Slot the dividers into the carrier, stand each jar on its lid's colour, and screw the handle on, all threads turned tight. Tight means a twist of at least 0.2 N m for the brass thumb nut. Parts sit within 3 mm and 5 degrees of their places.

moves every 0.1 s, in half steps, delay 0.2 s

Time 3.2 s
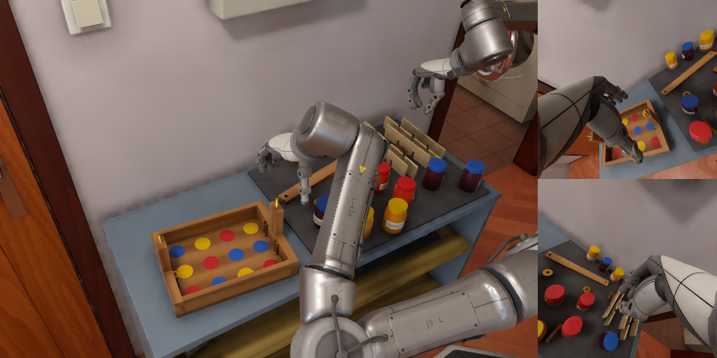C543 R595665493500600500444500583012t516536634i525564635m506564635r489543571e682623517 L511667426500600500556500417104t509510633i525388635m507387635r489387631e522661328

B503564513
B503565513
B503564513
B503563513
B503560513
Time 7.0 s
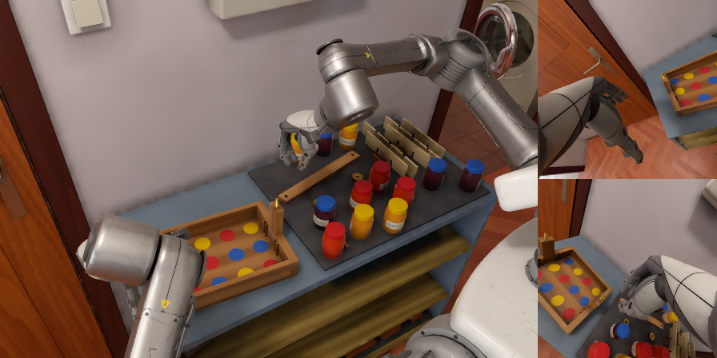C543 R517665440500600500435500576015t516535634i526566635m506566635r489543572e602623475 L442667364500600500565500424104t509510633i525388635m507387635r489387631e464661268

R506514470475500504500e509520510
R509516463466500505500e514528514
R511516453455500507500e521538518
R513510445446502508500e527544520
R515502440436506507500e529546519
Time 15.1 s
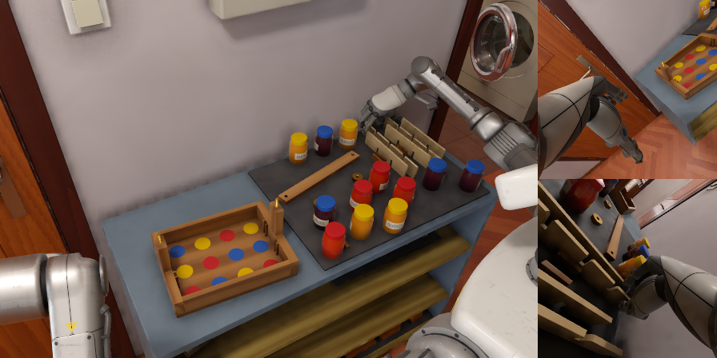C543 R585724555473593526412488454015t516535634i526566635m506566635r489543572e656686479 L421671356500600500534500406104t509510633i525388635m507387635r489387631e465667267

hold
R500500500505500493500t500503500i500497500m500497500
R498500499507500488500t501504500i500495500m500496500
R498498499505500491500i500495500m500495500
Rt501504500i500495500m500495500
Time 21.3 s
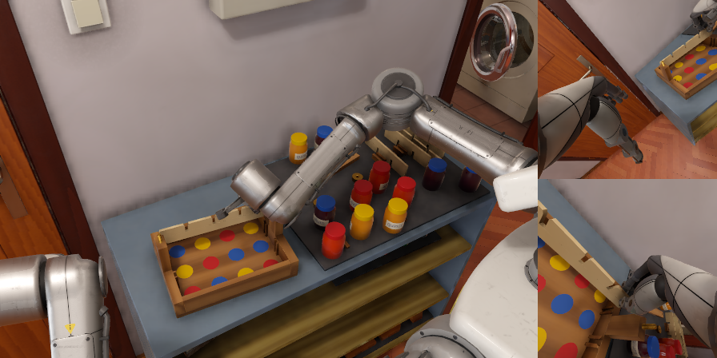C543 R495706447527595516461495592001t517542634i526558635m507559635r489546560e569635456 L421671355500600500534500406104t509510633i525388635m507387635r489387631e465667267

R506504500t502522491
R506508500499500502500t502522491
R507508498t502522491
R507508498499498502500t502522491
R506508500t502522491
R506510500499500502500t502522491
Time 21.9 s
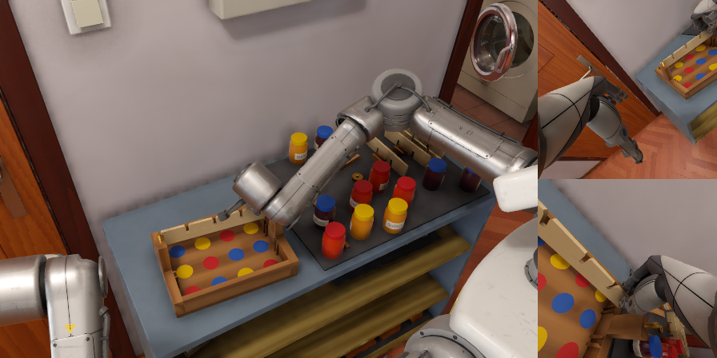C543 R495708447526595516461495592001t517542634i526559635m507559635r489546560e570637457 L421671355500600500534500406104t509510633i525388635m507387635r489387631e465667267

R506510500t502522491
R506508500501500503500t502522491
R504508499t502522491
R504510499t502522491
R503510499t502522491
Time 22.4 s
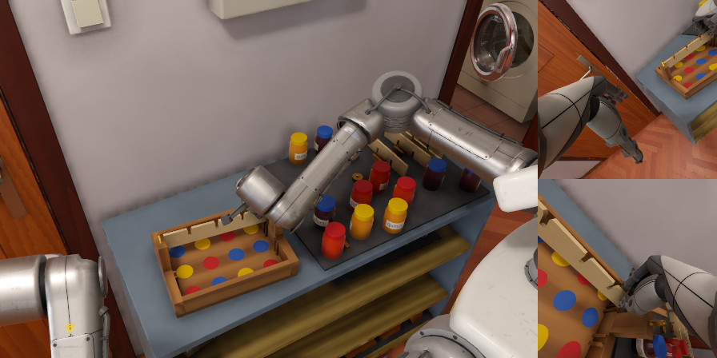C543 R496711447525596516460495592001t517542634i526559635m507559635r489546560e570638458 L421671355500600500534500406104t509510633i525388635m507387635r489387631e465667267

R503508499t502522491
R504506499t502522491
R508504503t502522491
R509502503t502522491
R508502501t502522491
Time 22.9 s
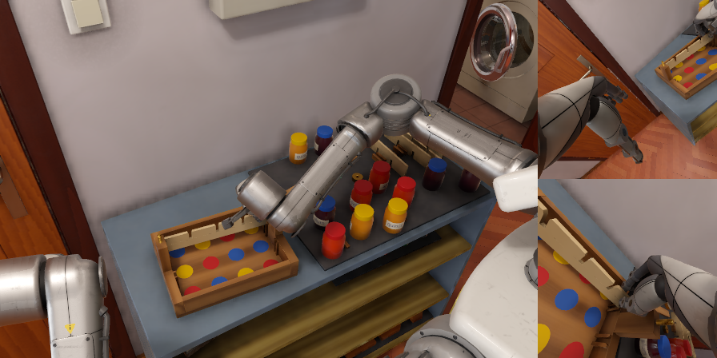C543 R496714447524596516460494592001t517542634i526558635m507559635r489546560e570640458 L421671355500600500534500406104t509510633i525388635m507387635r489387631e465667267

R504504499t502522491
R502506501501500498500t502522491
R502508501501500496500t502522491
R503510499t502522491
R503510499501500498500t502522491
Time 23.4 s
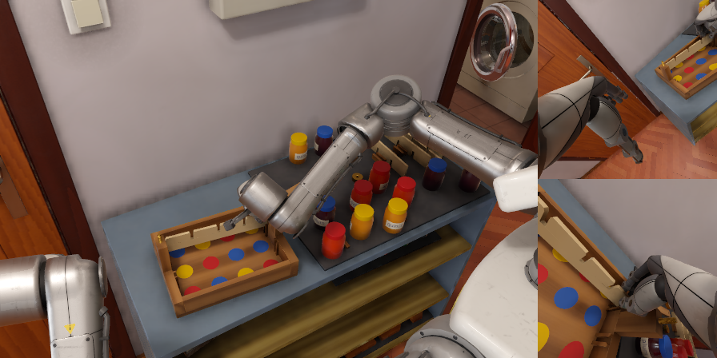C543 R497715448525595517460495592001t517542634i526558635m507559635r489546560e570641458 L421671355500600500534500406104t509510633i525388635m507387635r489387631e465667267

R503510499501500498500t502522491
R503510499501500498500t502522491
R502510501t502522491
R502510501501500498500t502522491
R503510499t502522491e494504494
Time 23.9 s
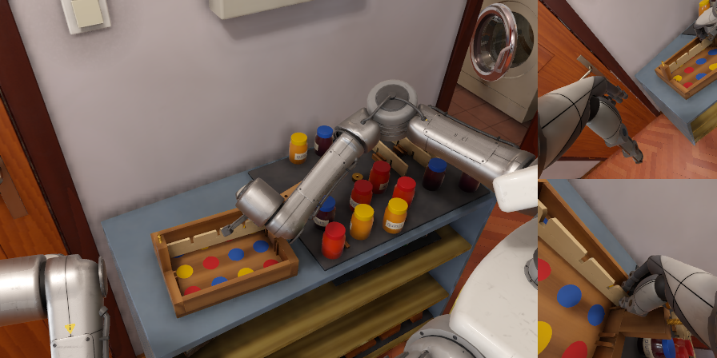C543 R497718447527595517460495591001t517542634i526559635m507559635r489546560e569643457 L421671355500600500534500406104t509510633i525388635m507387635r489387631e465667267

R503510499t502522491m499491496e494502494
R503508499t502522491
R504510499t502522491
R504510501t502522491
R504510501t502522491
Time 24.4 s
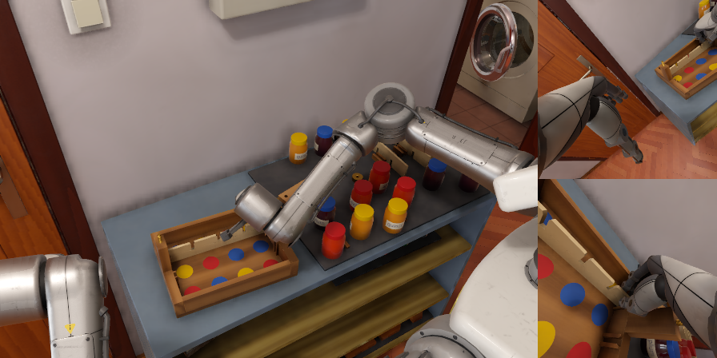C543 R497721447528594518460495591001t517542634i526559635m506559635r489546560e568644456 L421671355500600500534500406104t509510633i525388635m507387635r489387631e465667267

R504510499500500500500t502522491
Rt502522491
Rt502522491
Rt502522491
Rt502522491
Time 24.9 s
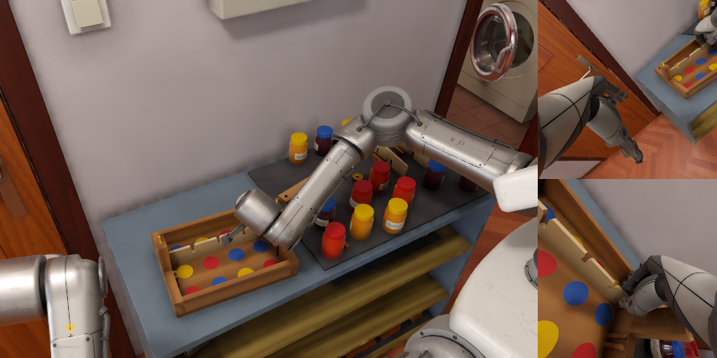C543 R497724447529594518460495591001t517542634i526559635m506559635r489546560e567646456 L421671355500600500534500406104t509510633i525388635m507387635r489387631e465667267

Rt500501499i500505501m500505500
Rt499492500i499505501
Rt499493499i499505500m499505500
Rt499492499i499505500m499505499
Rt500498500i501505500
R504498501t500501501i502503500m499506500
Ri501500499m500504501
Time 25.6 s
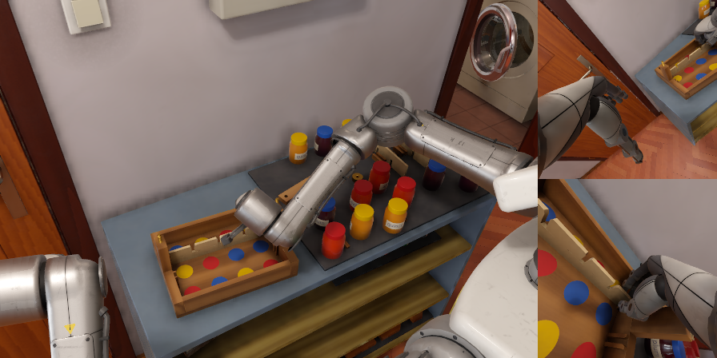C543 R497724447528594518460495591013t516535633i525565635m506563634r489546560e567646456 L420671355500600500534500406104t509510633i525388635m507387635r489387631e465667267

Rt500501501i499499500m501501502
Rm501498501
Rm501498501
Rt500499500
hold
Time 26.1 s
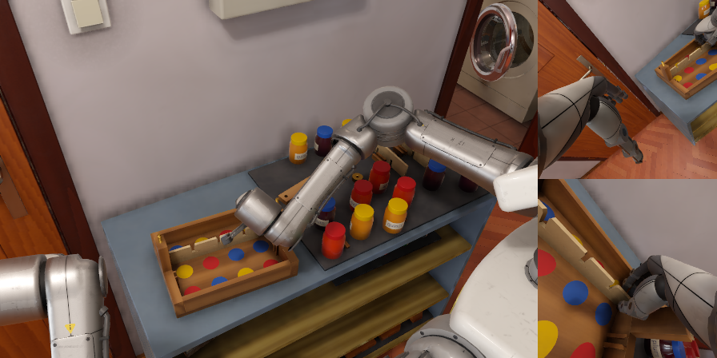C543 R497724448528594518460495591016t516535634i526567635m506568635r489546560e567646456 L421671355500600500534500406104t509510633i525388635m507387635r489387631e465667267

hold
R503474499m500499500r500497511
R503446499t500501500
R503420499
R502402501e507444498
R504394501e508434495
